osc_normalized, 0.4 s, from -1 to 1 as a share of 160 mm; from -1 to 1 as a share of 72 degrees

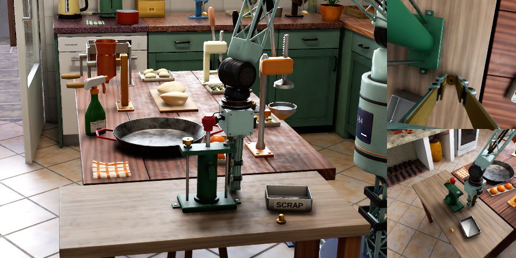R 715 336 790, 0 0 -100, 1 -100 0, 29. Camera 1190 2127 1562, -18 -93 -31, -98 18 1

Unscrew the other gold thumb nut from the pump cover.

[0.000, 0.000, 0.000, 0.000, 0.000, 0.000, 0.50]
